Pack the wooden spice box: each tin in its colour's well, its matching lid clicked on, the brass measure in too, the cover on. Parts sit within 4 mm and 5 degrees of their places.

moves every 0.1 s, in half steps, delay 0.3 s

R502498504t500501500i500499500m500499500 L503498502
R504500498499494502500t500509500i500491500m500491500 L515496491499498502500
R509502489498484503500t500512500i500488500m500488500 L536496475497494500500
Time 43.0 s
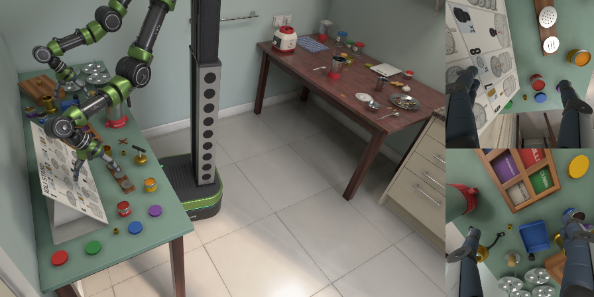C541 R323711578500600500404500472126t500425646i512574647m488574647e370629625 L394711447500600500596500528126t500575645i512426647m488426647e424639514

R516506480495472506500t500511500i500489500m500489500 L563494453494488501500
R521508471493462509500t500510499i500490499m500490499 L587492436493484502500
R526508464493456509500t500511500i500489500m500489500 L604490427493482502500
R527506463493452509500t500511500i500489500m500489500 L613488426493480502500
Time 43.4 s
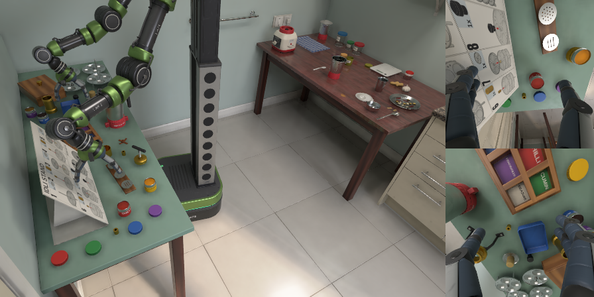C541 R323711577499600499405499467111t500435646i512563647m488563647e370629625 L397711445500600499595500530126t500575645i512426647m488426647e425639514

R528504461491452508500t500512500i500488500m500488500 L617482427492478501500
R528504461492452507500t500511500i500489500m500489500 L619478431492478501500
R528502461492452507500t500511500i500489500m500489500 L619472434493476502500
R531500461495450506500t500504500i500497500m500497500 L619466437493476502500
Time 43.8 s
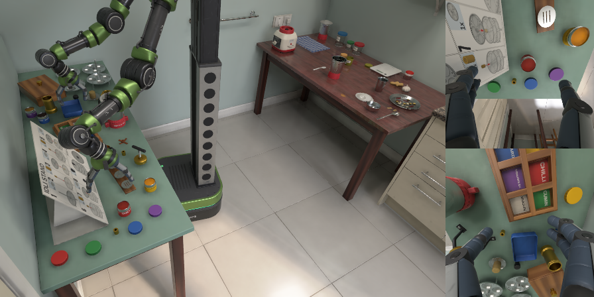C541 R327713570495600495416493446086t500448646i512551647m488551647e374630622 L413710433499600496592503539126t500575645i512426647m488426647e430637508

R533498462495450506500t500513498i500490499m500490499 L621462441493476502500
R535496462495450506500t500503500i500498500m500498500 L622458443493476502500
R535494462495450506500t500513498i500489499m500489499 L624458447493476502500
R537490463496450505500t500497500i500501500m500501500 L622456449493476502500
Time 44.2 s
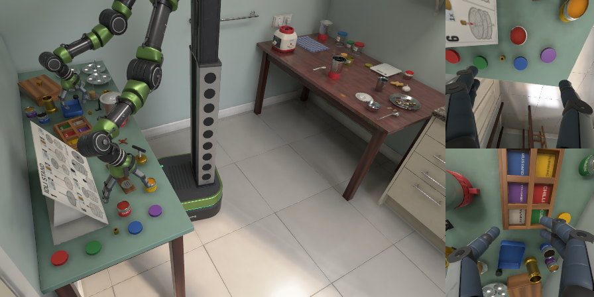C541 R331714563494599490434488426065t500458646i512541647m488541647e378630619 L431706421498600492586505551126t500575645i512426647m488426647e438633501

R537488463496450505500 L613460457493478502500
R539486464498450506500t500494501 L594464465493482502500
R539484464498450506500 L567472477494486501500
R540482463499450504500 L539482490
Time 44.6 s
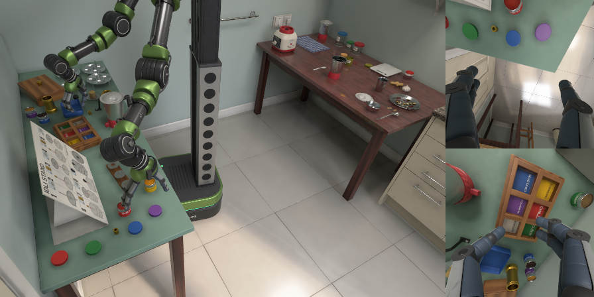C541 R336713557494599485457484411051t500466645i512534646m488534646e382631616 L451700412498599488578509562126t500575645i512426647m488426647e446628494

R541480464499450504500 L517490498
R543478465499450504500
R545476466501450506500
R547472466502450504500
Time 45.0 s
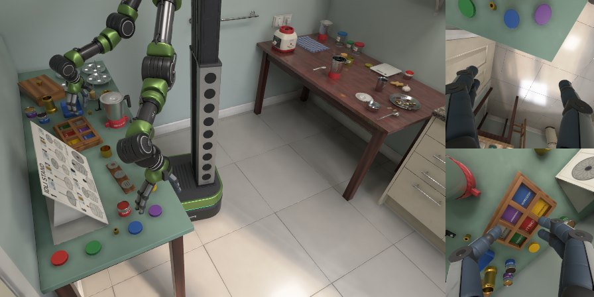C541 R342711550496599483484483403059t500461645i512537646m488537646e387632614 L461696407498599486573511567126t500575645i512426647m488426647e452624490

R550470466502450504500
R552468467502450504500
R553468468503450505500
R555466470503450505500
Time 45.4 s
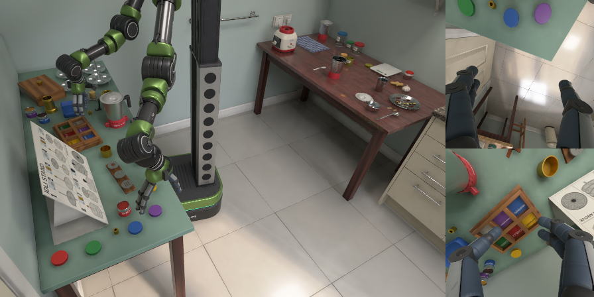C541 R349707544499599483512483402059t500461645i512537646m488537646e392633612 L461696407499599486573511567126t500575645i512426647m488426647e452624489

R556464471505450504500
R558464469505450504500
R561464472506450505500
R562462473506450505500
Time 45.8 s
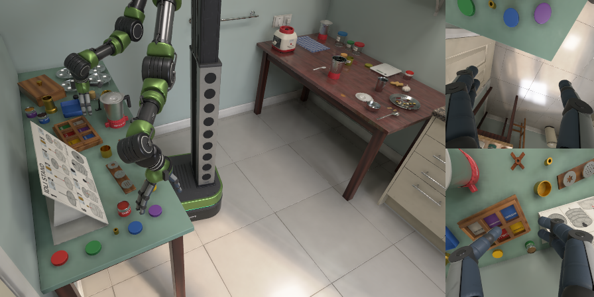C541 R357702538501599485539486409059t500461645i512537646m488537646e398634610 L461696407499599486573511567126t500575645i512426647m488426647e452624490

R564460474506452505500
R566460475508452503500
R568460475508452503500
R569458478509450505500
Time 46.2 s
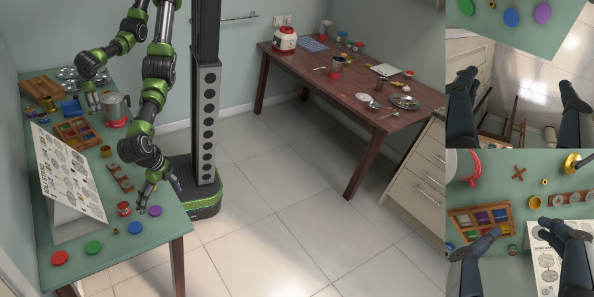C541 R367696533502599488563490423059t500461645i512537646m488537646e403635609 L461696407499599486573511567126t500575645i512426647m488426647e452624490

R570456479509450505500
R572456480509450505500
R565458483509456505500
R557464486508462503500
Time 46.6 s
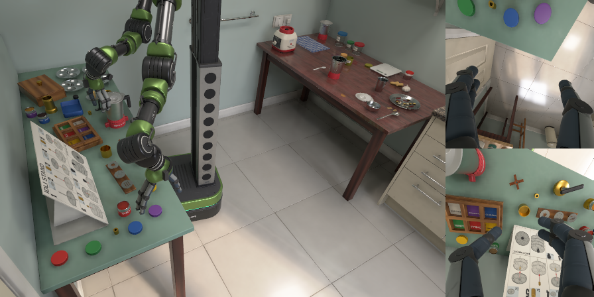C541 R377690529502600494582494442059t500461645i512537646m488537646e409635607 L461696407499599486573511567126t500575645i512426647m488426647e452624490

R539474493505474504500
R525486497
R510492500502494501500
hold
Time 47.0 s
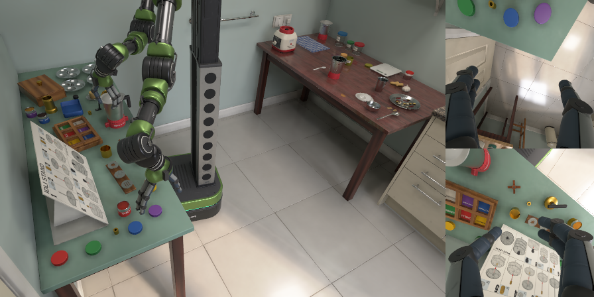C541 R387684526501600499593499464059t500461645i512537646m488537646e415634606 L461696407499599486573511567126t500575645i512426647m488426647e452624490

hold
hold
hold
hold
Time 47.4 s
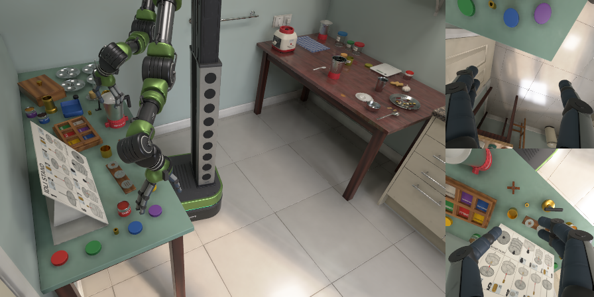C541 R389683525500600500595500468059t500461645i512537646m488537646e416634605 L461696407499599486573511567126t500575645i512426647m488426647e452624490

R503498505 L502496507
L504494508
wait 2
R502498504
hold
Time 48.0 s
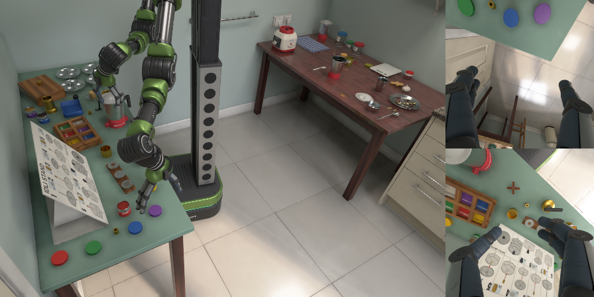C541 R389683525500600500595500468059t500461645i512537646m488537646e416634606 L462696408499599486573511567126t500575645i512426647m488426647e452625490

hold
R502498504 B502502502
B508508509
B518519519
B529530530
B537539539
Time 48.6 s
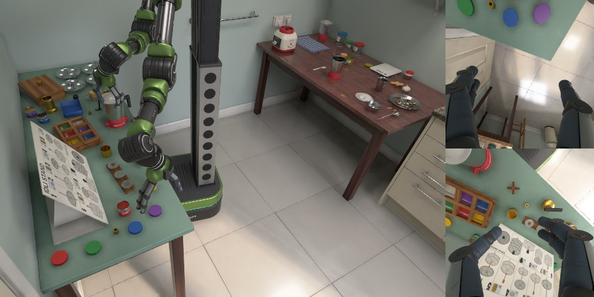C541 R390682525500600500595500468059t500461645i512537646m488537646e416635605 L462695408499599486573511567126t500575645i512426647m488426647e453625490

B541545544
B542546545
B540543542
B534536537
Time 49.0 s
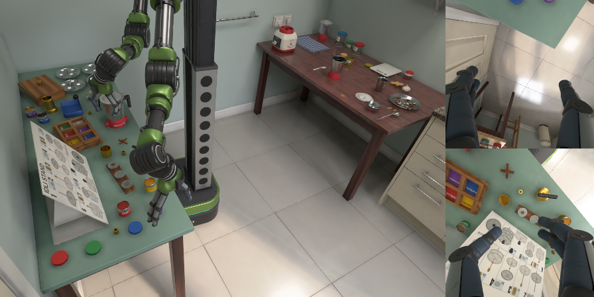C541 R391682504500600500597500477059t500461645i512537646m488537646e411634589 L474695394500599485567511574126t500575645i512426647m488426647e456624476

B525527528
B514515516
hold
hold
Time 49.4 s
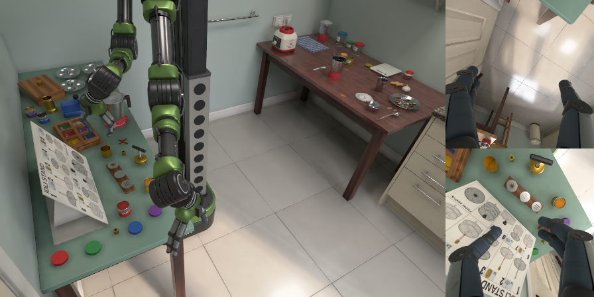C541 R395683474500600501599500488059t500461645i512537646m488537646e405635562 L490697374502599486558510581126t500575645i512426647m488426647e463625456

hold
hold
L498502496
hold
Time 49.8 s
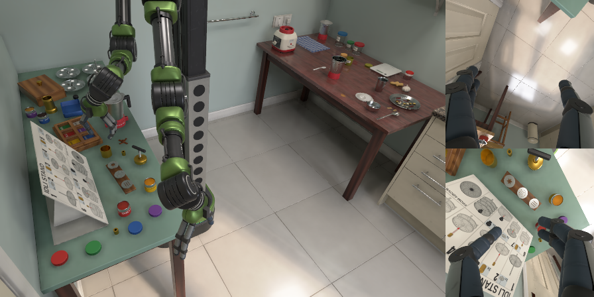C541 R396682472500600500599500490059t500461645i512537646m488537646e404635557 L493695374502599485556511582126t500575645i512426647m488426647e465626452

hold
hold
hold
hold
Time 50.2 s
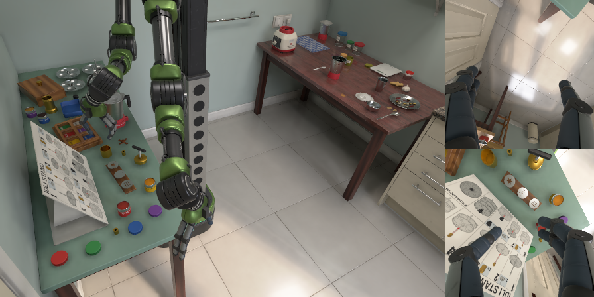C541 R396683471500600501599500490059t500461645i512537646m488537646e404634556 L492696373502599486557511582126t500575645i512426647m488426647e465625451

hold
hold
hold
R502502501 L500502503
